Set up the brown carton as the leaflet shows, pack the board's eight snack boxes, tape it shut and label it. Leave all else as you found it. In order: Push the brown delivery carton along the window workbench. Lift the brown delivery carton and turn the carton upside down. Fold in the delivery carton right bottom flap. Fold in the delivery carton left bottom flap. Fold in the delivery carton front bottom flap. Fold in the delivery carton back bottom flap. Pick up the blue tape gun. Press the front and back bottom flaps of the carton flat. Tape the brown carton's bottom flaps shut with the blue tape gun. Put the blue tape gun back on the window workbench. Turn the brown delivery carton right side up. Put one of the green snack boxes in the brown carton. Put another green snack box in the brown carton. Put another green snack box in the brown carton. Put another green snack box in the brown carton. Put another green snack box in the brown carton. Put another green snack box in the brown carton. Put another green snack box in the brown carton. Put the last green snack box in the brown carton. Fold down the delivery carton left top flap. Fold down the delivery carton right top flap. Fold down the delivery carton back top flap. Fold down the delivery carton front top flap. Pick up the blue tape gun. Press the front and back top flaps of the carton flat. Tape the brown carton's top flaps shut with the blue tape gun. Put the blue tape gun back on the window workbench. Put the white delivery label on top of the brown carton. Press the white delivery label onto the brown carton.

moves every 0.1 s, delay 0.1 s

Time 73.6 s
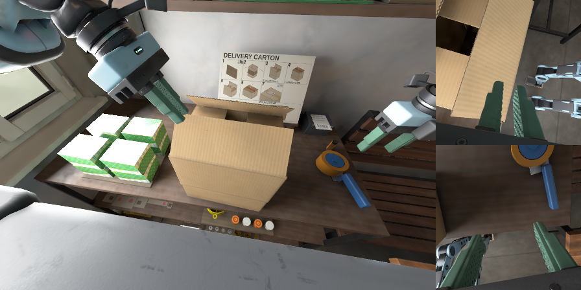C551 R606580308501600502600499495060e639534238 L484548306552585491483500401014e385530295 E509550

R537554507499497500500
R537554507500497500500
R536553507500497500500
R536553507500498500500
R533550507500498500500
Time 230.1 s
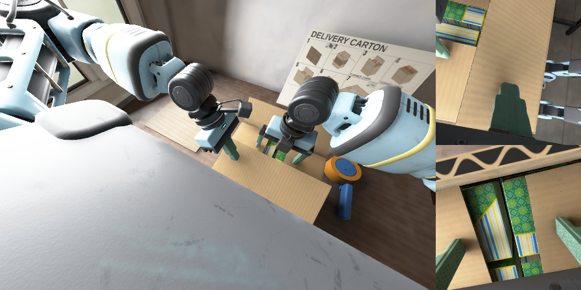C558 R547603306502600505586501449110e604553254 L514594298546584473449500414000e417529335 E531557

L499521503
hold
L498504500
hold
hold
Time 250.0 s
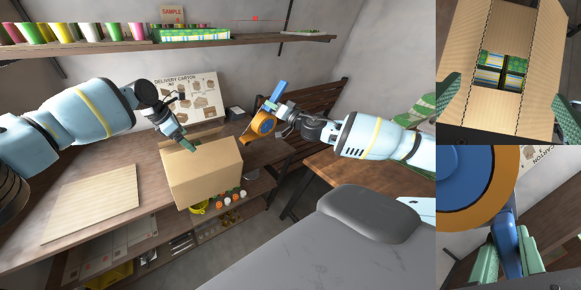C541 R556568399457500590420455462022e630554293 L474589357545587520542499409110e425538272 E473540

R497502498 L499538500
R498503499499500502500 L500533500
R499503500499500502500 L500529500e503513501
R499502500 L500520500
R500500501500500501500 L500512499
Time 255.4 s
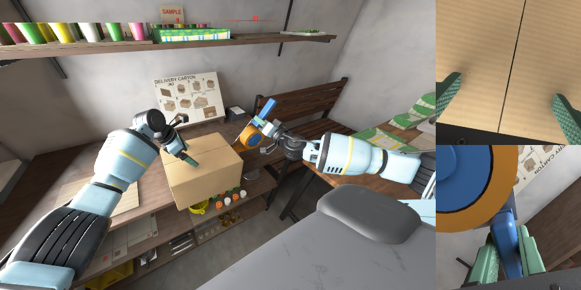C541 R546584395460499592423446466022e626565298 L474607357545587522543500410109e436573271 E473540

R494488497
R494482498 L500508500500500500500
R495479499
R494477499500500502500
R494478498
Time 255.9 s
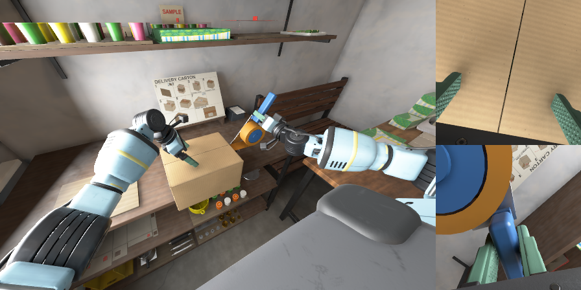C541 R544577394460499591423447465023e626563298 L474607357546586522543500410109e436574271 E473540

R492478497500499501500
R490479496501499499500
R488480495502500497500
R486482495502500495500
R484484494503499493500
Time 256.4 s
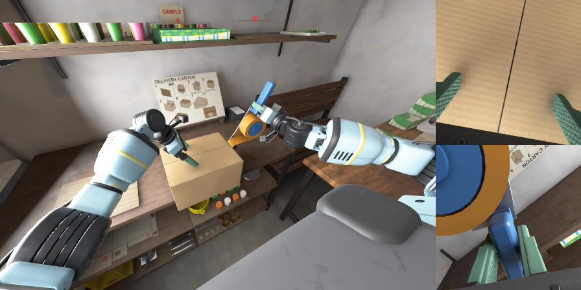C541 R540566392460498592419454464023e626560299 L474607358546586522543500410109e436574271 E473540

R484485494504499492500
R484485494504500491500
R483486493505500491500
R484486494506500490500
R484487494505500490500
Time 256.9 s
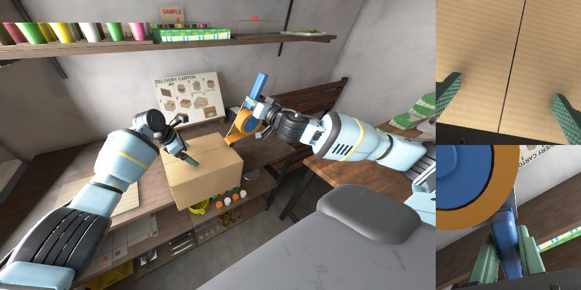C541 R532558388459498591413471460022e623561302 L474607358546586522543500410109e437574271 E473540

R484488494505500490500
R482491492505499490500
R481493492505499490500
R481494492505500490500
R481495492505500490500e485500512
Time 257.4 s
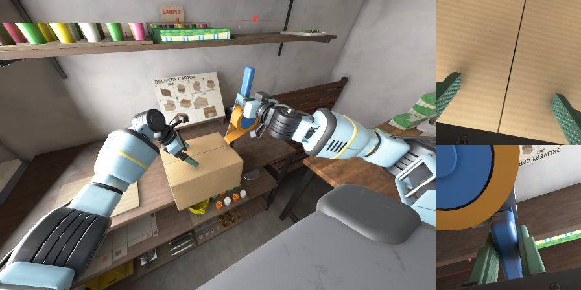C541 R523553384458498591409492458022e618563307 L474607358546586522543500410109e437574271 E473540

R480496492505500490500
R480499492505500490500
R481504493504500491500
R486505495503500493500
R490507496502500495500
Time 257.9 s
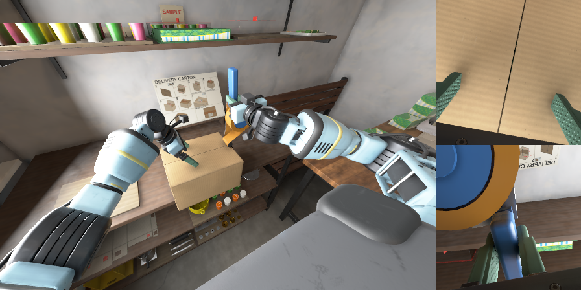C541 R512553380458498591410512459022e611565313 L474607358546586522543500410109e437574271 E473540

R495506498
R498503500501499499500
hold
hold
hold
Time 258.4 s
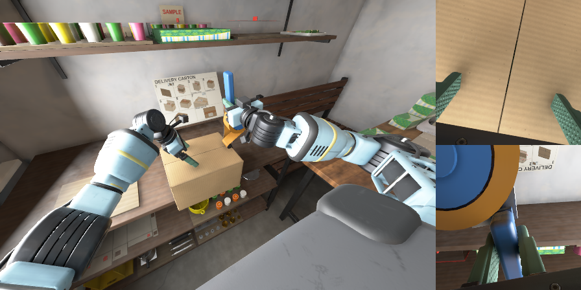C541 R510555379458498591410515459022e609566314 L474607358546586522543500410109e437574271 E473540

hold
hold
R501501502
hold
R500501501
hold
hold
R500503501
R500504501
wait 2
R493504498
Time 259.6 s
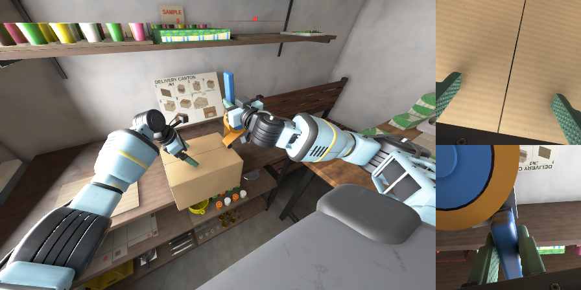C541 R510555379458498591410516459022e609566314 L474607358546586522543500410109e437574271 E473540

R485504495
R476504491
R471504488
R468504486
R468504486499500500500
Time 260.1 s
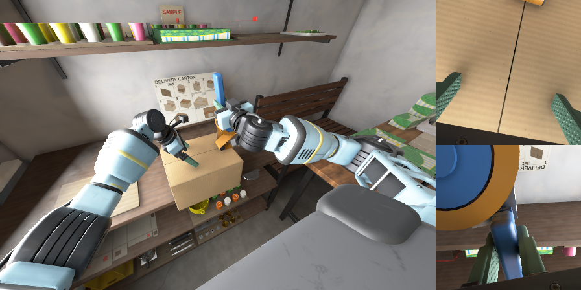C541 R500555374458498591410516459022e601570318 L474607358546586522543500410109e437574271 E473540

R468504487
R471504488
R481504493
hold
hold
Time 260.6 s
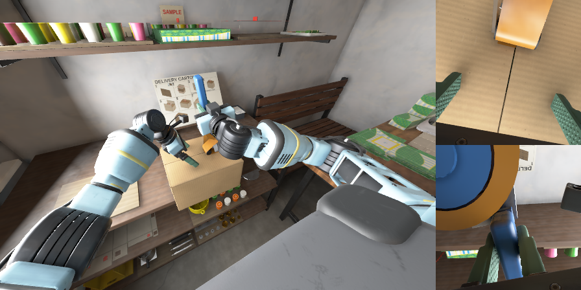C541 R488555369458498591410516459022e586574323 L474607358546586522543500410109e437574271 E473540

hold
R499504500 L499496495502496503460
L497484489505491505460
R499504500 L495481485509487505460e483530484
L494489482510485506460e485533481
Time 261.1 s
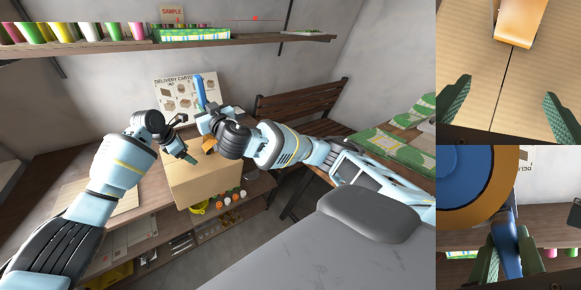C541 R487555368458498591410516459022e586574323 L473603354539587530551507414079e433579269 E473540

L494497480510483507460
L493497477512480508460
L492495473514478509460
L492495470516476509471
L492494470517476509500
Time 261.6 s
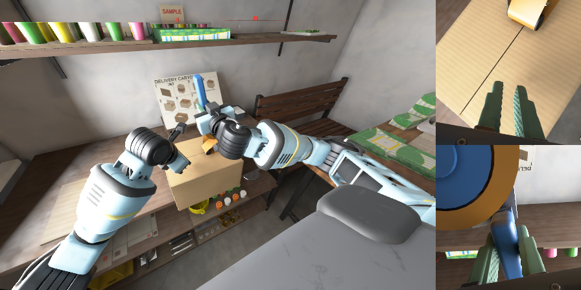C541 R488555368458498591410516459022e586574323 L469600341511580559574533442007e426595258 E473540

L494494472518477506500
L497495475521479503500
L502498482524484497500
L507499489526490492500
L512501498526496489500
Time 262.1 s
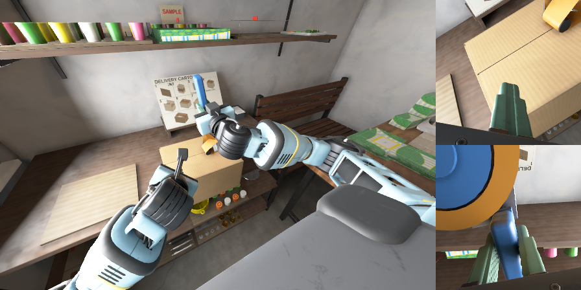C541 R487555368458498591410516459022e586574323 L468597329482551584587548489000e425608246 E473540

L514502504526502487500
L516503508527506485500e494517470
L516503508526507484500e497515472
L516503508526508484500e504515474
L517503508526508485500e512515475
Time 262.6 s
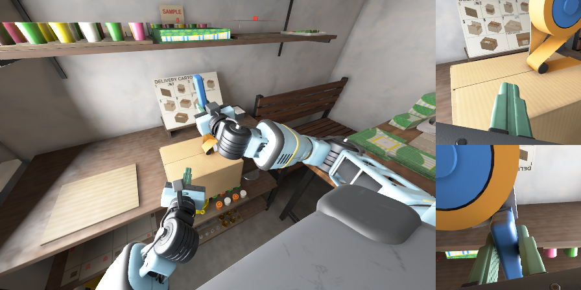C541 R488555368458498591410516459022e586574323 L476597331495509599597524502000e424618231 E473540

L515503507523508487500e518514480
L513503506520507488500e519511486
L511504505518505490500e517506494
L511508507512504493500e513501503
L512512509507503496500
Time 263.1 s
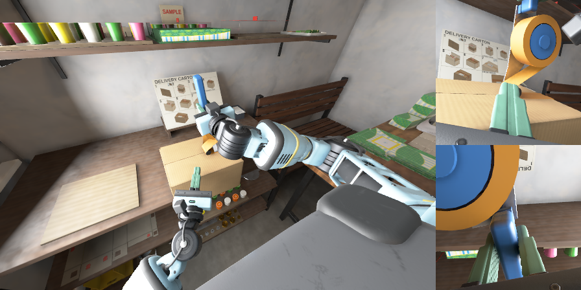C541 R487555368458498591410516459022e586574323 L484599334505471596600502495000e432625222 E473540

L510514510
L509513509
L505508506
hold
L501506502
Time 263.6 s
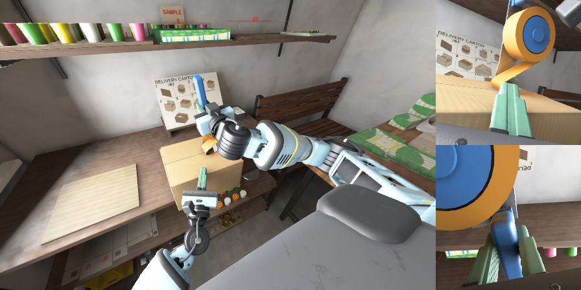C541 R487555369458498591410516459022e586574324 L488604338506467594600500494000e437623227 E473540

hold
R499504501
R488505496501500497500 L501504502
R474506490503500493500 L501503502
R466507486503500491500
R465507485503500491500
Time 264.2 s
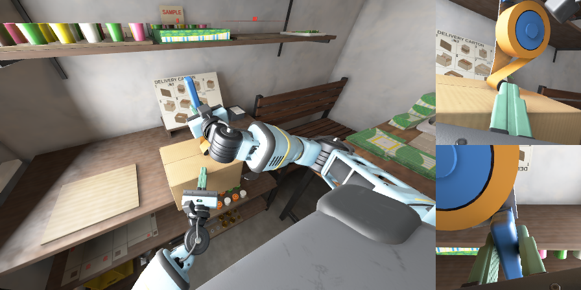C541 R481555366458497591412524460022e580575325 L488604338506467594600501494000e437623227 E473540

R466508485503500492500
R466508486502500492500e464498504
R466509486502500492500
R466510485502499493500
R466510485502499494500
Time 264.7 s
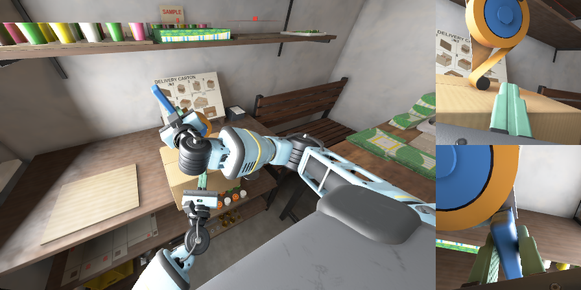C541 R463557358458497591417543463022e561574328 L488604338506467594600501494000e437624227 E473540

R466511485502500494500
R466512485501500494500
R466511485501500494500
R466510485502500494500
R467510485502499495500
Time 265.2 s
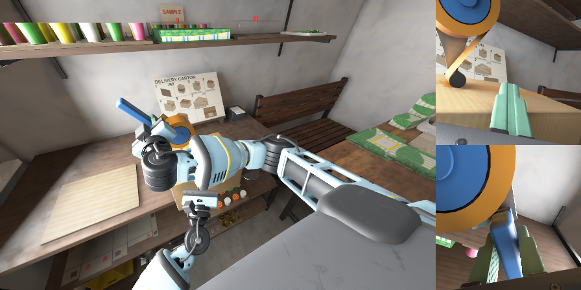C541 R446560350458498591425557467022e543573326 L488604338506467594600501494000e437624226 E473540

R467510485502499495500
R467509485502500495500
R468509486502500495500
R470510487502500494500
R474510488501500494500
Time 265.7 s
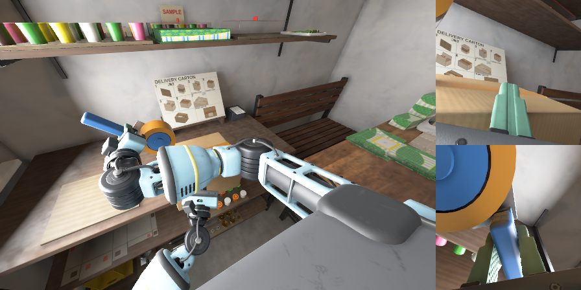C541 R429564342458498591434569471022e526572320 L489604338506467594600501494000e437624226 E473540

R476509488501499495500
R476509489502499496500
R476508490502500496500
R477509490502500495500
R479509491502500494500
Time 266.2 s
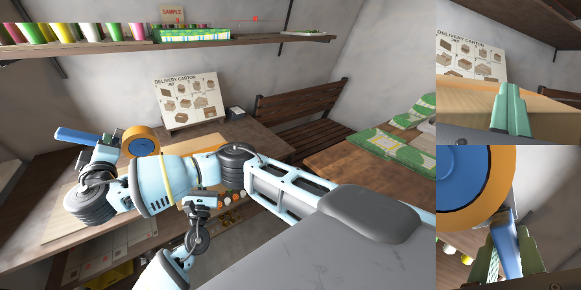C541 R415569336457499590443578474022e513570313 L489604338506467594600501494000e437624226 E473540

R481510492504500493500
R482511492505500491500
R485516493505500490500
R488518495504500490500
R495517498503500492500
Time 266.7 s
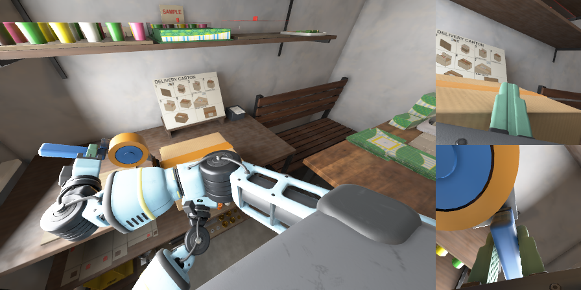C541 R406576331457499590454586479022e504571304 L489604338506467594600500494000e437623226 E473540

R501512501503500494500
R507507504
R510502505
R508500504
R504500503501500498500
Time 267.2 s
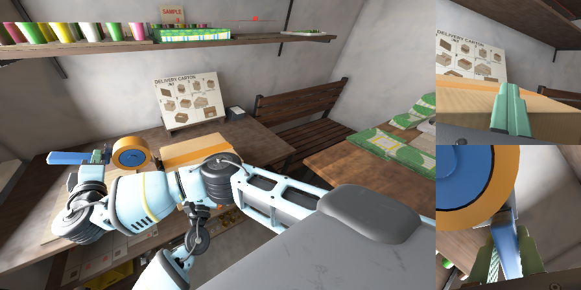C541 R407580331457499590459589481022e504572304 L489604338506467594600501494000e437624226 E473540

L499503501
hold
R502501503
R503506503
R505513504
R506519505
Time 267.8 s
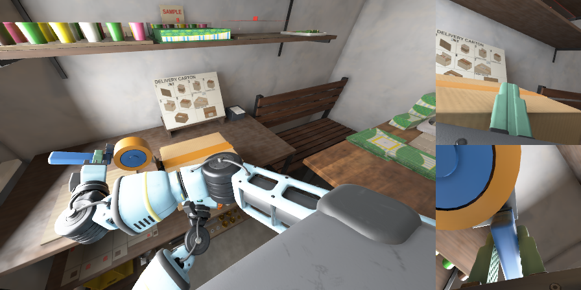C541 R408581332456499590459589481022e505573305 L489604338506467594600500494000e437623226 E473540

R506522505
R506521505
R507517505501501499500
R513504508498501504500
R520488511495501510500
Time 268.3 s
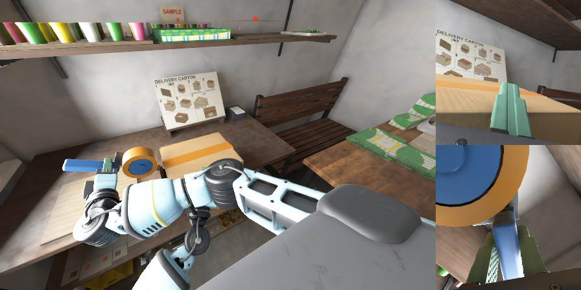C541 R410591333456499590457588480023e507578304 L489604338506467594600500494000e437623226 E473540

R524479513494501514500
R524478513494501515500e521496519
R523478512494501515500
R522478512494501514500
R516486510496501508500
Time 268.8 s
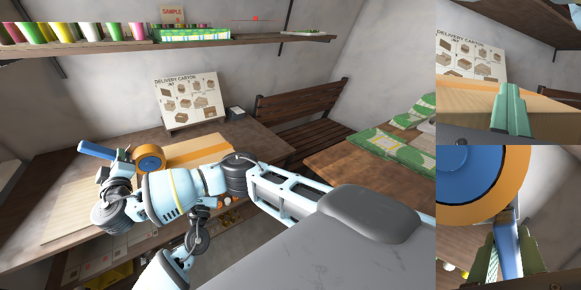C541 R420582337457499590435570470024e517578312 L489604338506467594600500494000e437623226 E473540

hold
hold
hold
R491493498501501499500
R481482494500501500500
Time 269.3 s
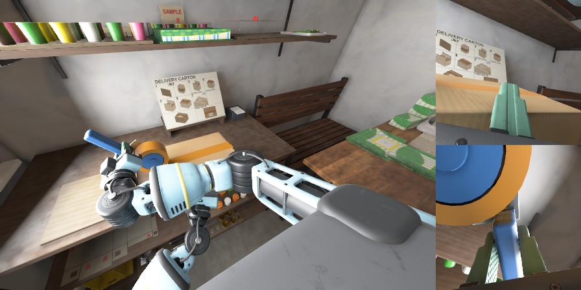C541 R423578339457499590429562467024e521578314 L489604338506467594600500494000e437623226 E473540

R487465494498500505500
R503456501496500509500
R517451508495500512500
R525454511495500513500 L500502501
R535466515494500514500 L500496499
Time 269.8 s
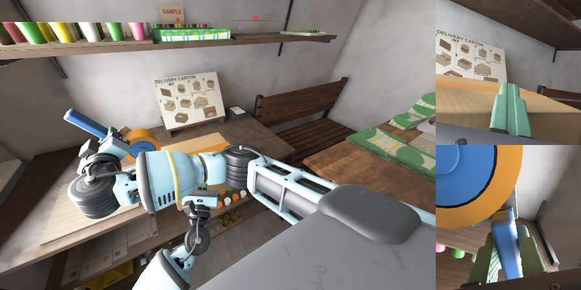C541 R422561338458499591421551464022e517572315 L489604337506467594600500494000e437624226 E473540

R544481517493500515500 L500490496499499499500
R550492519493500516500 L493487490496497499500
R551498518494500516500 L485489485493495499500
R552501518494500515500 L476493482490493499500
R552502518494501515500 L472497481489491499500e495505480
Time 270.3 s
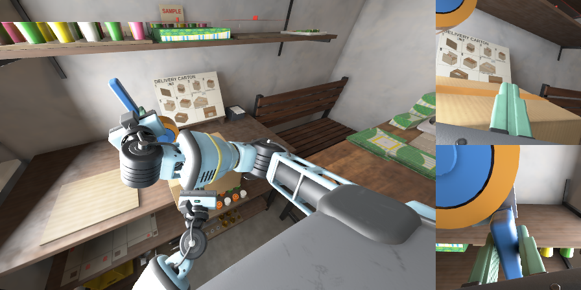C541 R445551347458499591411521459022e537576323 L485599334502473596600499498000e438626221 E473540

R552502519493501516500 L470499481488490499500e492503483
R551503519493500516500 L469499480487490499500e491502486
R551502518493500515500 L467500479485492499500e488501488
R552502517492501516500 L465499479484494499500e483499491
R552503517491502517500 L462498479483496499500e477496495
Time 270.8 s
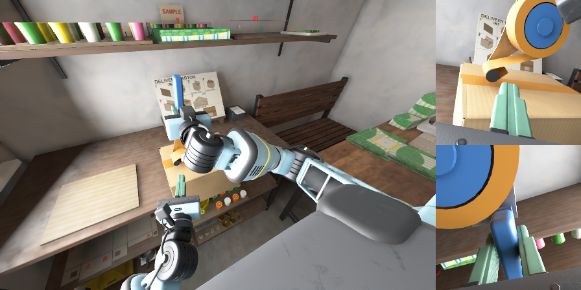C541 R473552357458499591410488458022e565583323 L469598323486497599599499514000e433628212 E473540

R552506518490503517500 L460498478481498500500e470492498
R550507517487504517500 L457497478479501500500e461487502
R547509515485505518500 L455496479477505500500e454481505
R540511512484507517500 L455496480476507500500e450475506
R534512509483507515500 L456495480477509499500
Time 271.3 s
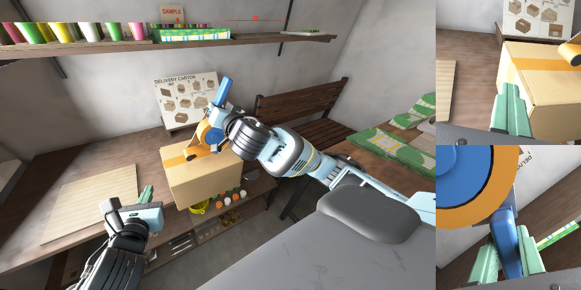C541 R500556365462507592418451470022e591586316 L447597312486532594599504513000e415622211 E473540

R529514507481507515500 L456494479476509499500
R526515505480508515500 L455494479476509499500
R525515504480508514500 L454493479476510499500
R524515504480508514500 L452494478475510499500
R524515504480508514500 L453493477475510499500e464459497
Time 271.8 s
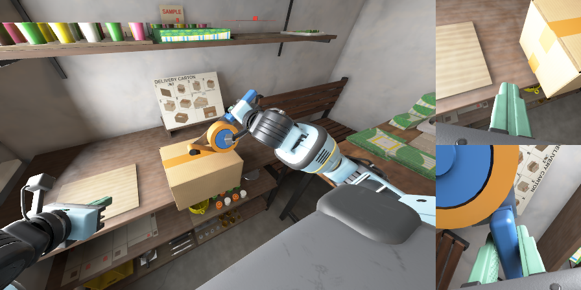C541 R516564369470530591434425502022e599586311 L424594300501569572600505493000e390605211 E473540

R523515504480508514500 L456492478477509499500e463452493
R523515503479508514500 L471494485485506499500e475465493
R523514502479507514500 L489497494
R524514502480507515500 L499500499
R522513503481507514500
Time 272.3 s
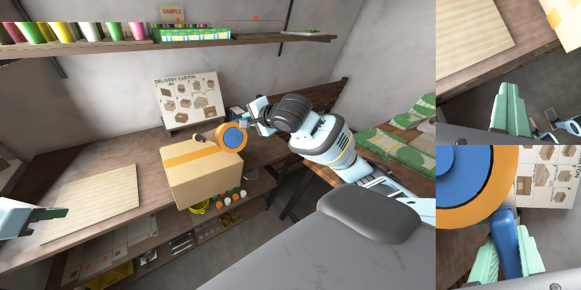C541 R529572371470555578457419540022e606586307 L406591291510588546598500479000e377588209 E473540

R514508502487505509500
hold
R500499499499501501500
hold
R500499499499500502500
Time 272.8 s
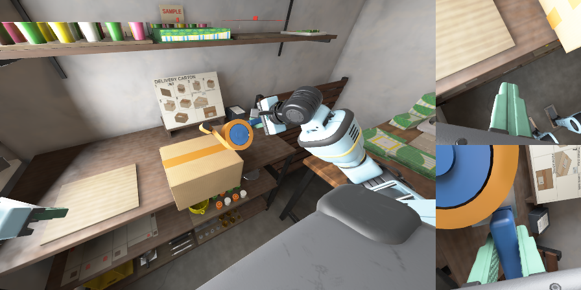C541 R535576371468564570471423558022e608586305 L406591291510588546598500479000e376588209 E473540

B506497504
B516491512
B529485521
B540479529
L500502504499500500500 B548475535
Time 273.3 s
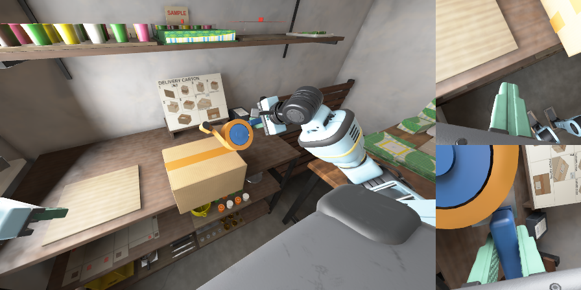C540 R535575371467564570472423558022e608587306 L406591292510588547598500479000e376588210 E473540

B553473539
B555473541
B554473540
B549475537
B542479531
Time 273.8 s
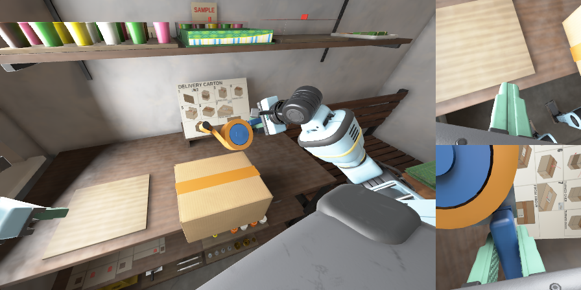C541 R535576371468565569472424558022e608586305 L406591291510588546598500479000e376588209 E473540

B532484524
B520490515
hold
R500496496500500502500
hold
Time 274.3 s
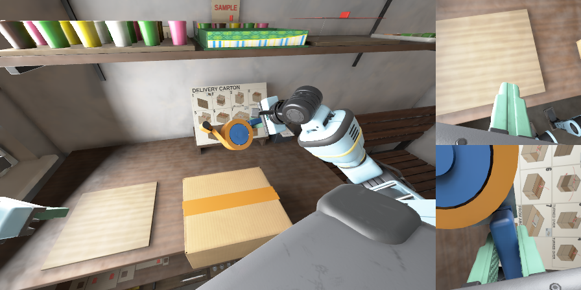C541 R535576371468565569472424558022e608586304 L406591291510588546598500479000e377588208 E473540

hold
hold
hold
R500499499
hold
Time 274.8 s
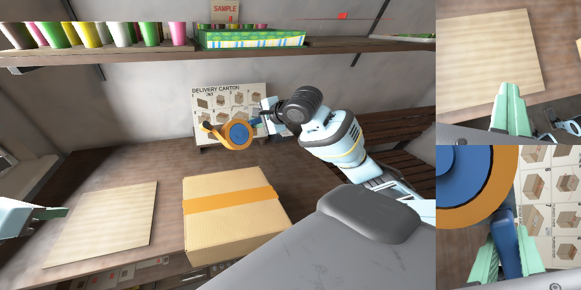C541 R535576371467564569473423558022e608586305 L406591292510588546598500479000e377588209 E473540

hold
L500500500
E498499
E482499
E454497
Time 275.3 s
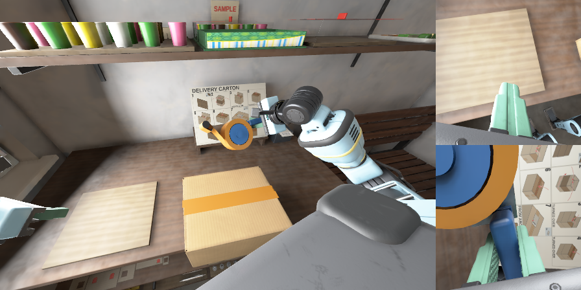C541 R535576371467564569473423558022e608587305 L406591291510588546598500479000e377588209 E473540

E419496
E389495
E371494
E369494
E383495
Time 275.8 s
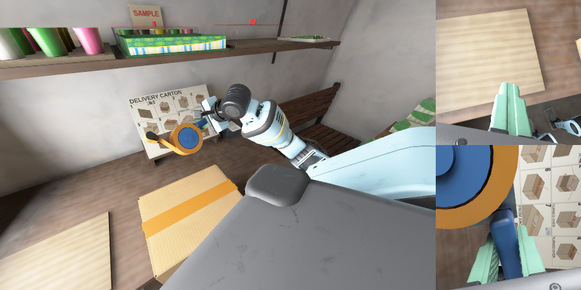C539 R473576373441564550451423542022e567587342 L388592247490588546598500521000e396588159 E449539

E410496
E446498
hold
hold
hold
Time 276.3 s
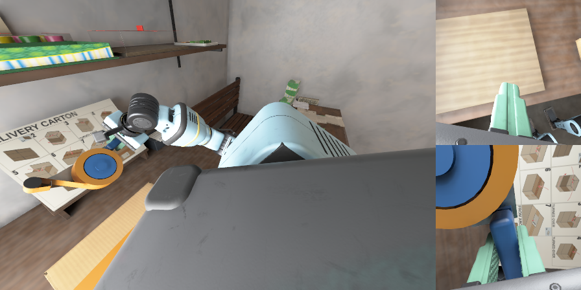C538 R412577346426564519438423516022e510587360 L392592196471588537578500562000e436589120 E423538

hold
hold
hold
R517512518491510496500
R534524537484519492500
R542529545482523491500e536505501
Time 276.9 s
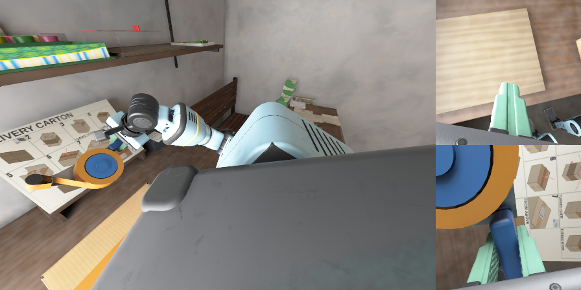C538 R416580350430568520437427527022e512588361 L392592195471588537578500563000e438589120 E423538

R543529545482524491500e531508497
R541530543482525491500e527510495
R541530543483525491500e522510494
R542530543483525491500
R542529543484526491500
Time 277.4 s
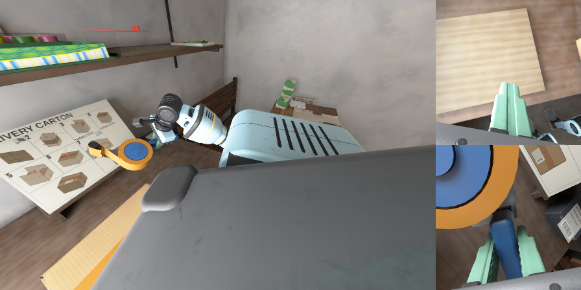C538 R438597374452585522449453572022e528592359 L392592195471588537578500563000e438589120 E423538

R542529543485526490500e520495501
R542528542485526490500e518492503
R542527542486526491500e517488504
R542528541487526491500e514488504
R542527542488527490500
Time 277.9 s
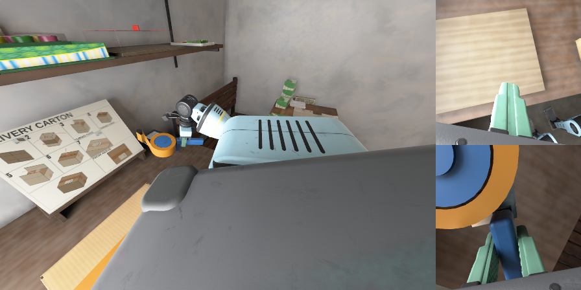C538 R461613396478597514486483597022e537590359 L392592195471588537578500563000e437589120 E423538

R541527540488526490500
R538526539489525491500
R534529534491523492500
R521535521495513495500
R507539507499504499500
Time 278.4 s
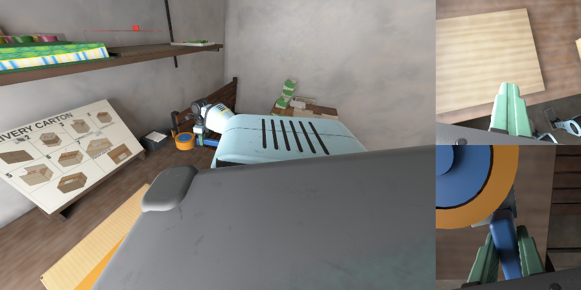C538 R481629416500600499530501595022e535584362 L392592195471588537578500563000e437589119 E423538

R500526500
R498508499
hold
hold
hold
hold
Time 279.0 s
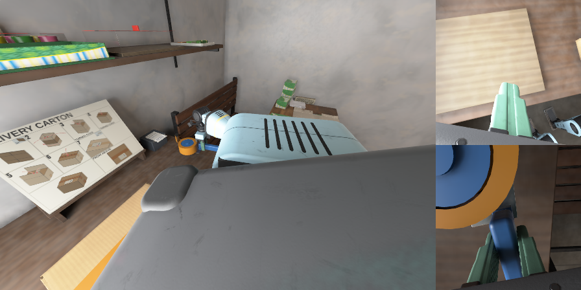C538 R482638417500600499530501595022e534587361 L392592195471588537578500563000e437589120 E423538

R500498499501500502500
hold
R500498499
hold
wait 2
R499514500500500500500
